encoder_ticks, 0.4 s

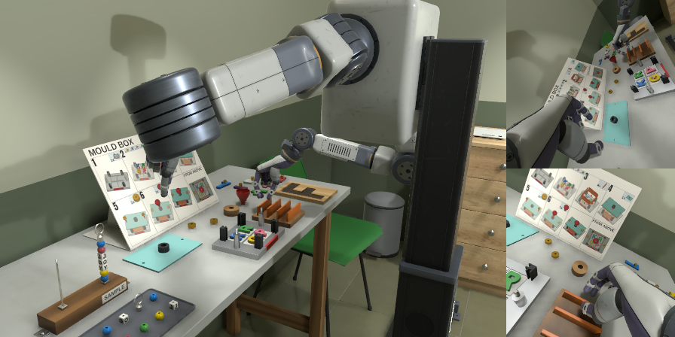R joints -16 13 2 116 25 -62 5, 422 -222 67, 0 26 -97, 100 2 0, 15, tips 15 32 125, 24 61 125, 6 62 125, -10 40 66, -22 39 60. L joints 45 76 -66 126 68 -36 -11, 444 225 232, 20 0 -98, -51 85 -11, 27, tips 16 -18 124, 15 -76 126, 6 -43 74, -9 -40 66, -21 -39 60. Torso joints 859. Base. Camera -198 970 574, 46 -83 -30, -87 -49 1
1870,2199,2076,3364,2338,1344,2110,15,15,32,125,24,61,125,6,62,125,-10,40,66,-22,39,60,2563,2912,1299,3484,2824,1634,1924,27,16,-18,124,15,-76,126,6,-43,74,-9,-40,66,-21,-39,60,859,0,0,2048

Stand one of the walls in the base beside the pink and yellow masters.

1867,2196,2069,3325,2340,1384,2095,15,15,32,124,24,62,125,6,62,125,-10,40,66,-21,39,60,2562,2911,1300,3485,2823,1633,1926,27,16,-18,124,15,-76,125,6,-43,74,-9,-40,66,-21,-39,59,859,0,0,2048
